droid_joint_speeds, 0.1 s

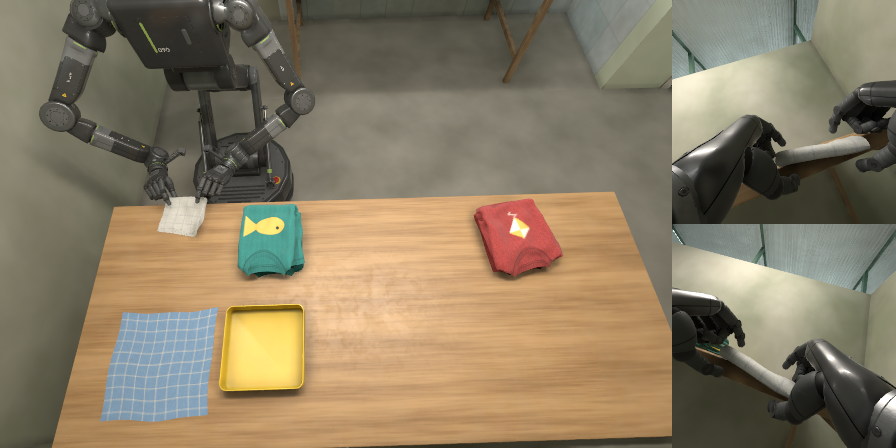R joints 56 34 -114 93 -72 -77 146, 492 -67 -2, 82 43 -38, 43 -1 91, 35, tips 15 13 124, 15 81 125, 6 44 75, -10 40 66, -21 39 59. L joints 23 30 -65 94 -96 -44 138, 495 36 10, 81 -45 -38, -43 0 -90, 31, tips 15 -15 124, 15 -78 125, 7 -44 75, -10 -40 66, -21 -39 60. Torso joints 271. Base. Camera 1102 468 1074, -42 1 -91, 5 100 -1

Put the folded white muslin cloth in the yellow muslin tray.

[0.00, -0.02, 0.01, -0.03, 0.01, 0.02, 0.01, 0.64, 0.000, 0.000, 0.000, 0.000, 0.000, 0.000, 0.000, 0.000, 0.000, 0.000, 0.000, 0.000, 0.000, 0.000, 0.000, 0.00, 0.00, 0.00, 0.00, 0.00, 0.00, 0.00, 0.69, 0.000, 0.000, 0.000, 0.000, 0.000, 0.000, 0.000, 0.000, 0.000, 0.000, 0.000, 0.000, 0.000, 0.000, 0.000, 0.000, 0.000, 0.000, 0.00]
